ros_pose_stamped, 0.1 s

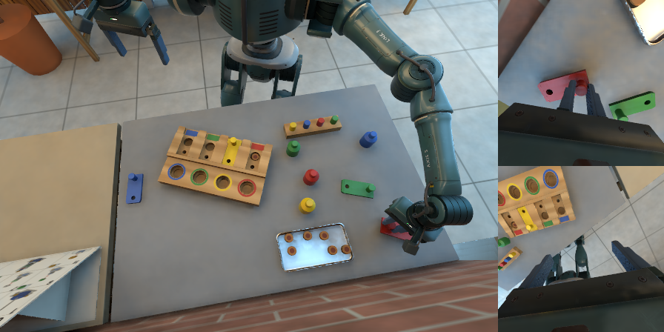R 364 -203 315, 0 0 -100, 0 -100 0, 110. L 546 551 35, 0 -1 -100, -52 -85 0, 21. Base. Camera 750 197 728, -37 -13 -92, -28 96 -3
right_pose: {position: {x: 0.3638, y: -0.2032, z: 0.3149}, orientation: {x: -1.000, y: 0.000, z: 0.000, w: 0.000}}
right_gripper: {position: 0.1100}
left_pose: {position: {x: 0.5455, y: 0.5508, z: 0.0355}, orientation: {x: 0.962, y: -0.271, z: 0.003, w: 0.003}}
left_gripper: {position: 0.0206}
base: {forward: 0.0000, left: 0.0000, turn_left: 0.000}

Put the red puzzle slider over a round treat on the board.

right_pose: {position: {x: 0.3635, y: -0.2034, z: 0.3151}, orientation: {x: -1.000, y: 0.000, z: 0.000, w: 0.000}}
left_pose: {position: {x: 0.5391, y: 0.5401, z: 0.0705}, orientation: {x: 0.956, y: -0.292, z: 0.003, w: 0.003}}
left_gripper: {position: 0.0126}
base: {forward: 0.0000, left: 0.0001, turn_left: 0.000}
